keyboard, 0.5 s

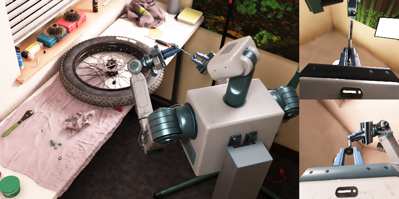R 284 1160 1516, -74 -61 -28, -58 79 -18, 24. L 184 1090 1478, 89 -40 21, -28 -11 95, 8. Camera 1435, 4 69 72, 100 -5 0

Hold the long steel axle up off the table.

R> a16 r9 s6 j1 x23 L> x8
